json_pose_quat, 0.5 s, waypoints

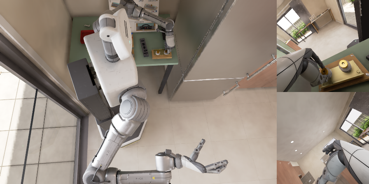R 313 -531 469, 96 24 13, 18 -91 37, 104, tips 9 -10 133, 25 112 135, 7 113 135, -11 113 131. L 559 258 55, 0 0 -100, 13 99 0, 11, tips 15 -32 134, 17 -70 135, 7 -48 68, -11 -46 60. Base. Camera -22 -415 1263, 16 32 -93, 92 -39 2
{"right": {"position": [0.313, -0.531, 0.469], "rotation": [0.051, 0.626, 0.202, 0.751], "gripper": 0.104, "thumb": [0.009, -0.010, 0.133], "index": [0.025, 0.112, 0.135], "middle": [0.007, 0.113, 0.135], "ring": [-0.011, 0.113, 0.131]}, "left": {"position": [0.559, 0.258, 0.055], "rotation": [0.000, 0.064, 0.998, 0.001], "gripper": 0.011, "thumb": [0.015, -0.032, 0.134], "index": [0.017, -0.070, 0.135], "middle": [0.007, -0.048, 0.068], "ring": [-0.011, -0.046, 0.060]}, "base": [0.000, 0.000, 0.000]}

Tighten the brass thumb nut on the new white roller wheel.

{"right": {"position": [0.312, -0.531, 0.470], "rotation": [0.052, 0.626, 0.203, 0.752]}, "left": {"position": [0.558, 0.258, 0.054], "rotation": [0.001, -0.425, 0.905, 0.001], "gripper": 0.015, "thumb": [0.015, -0.030, 0.134], "index": [0.017, -0.073, 0.135], "ring": [-0.011, -0.046, 0.061]}}
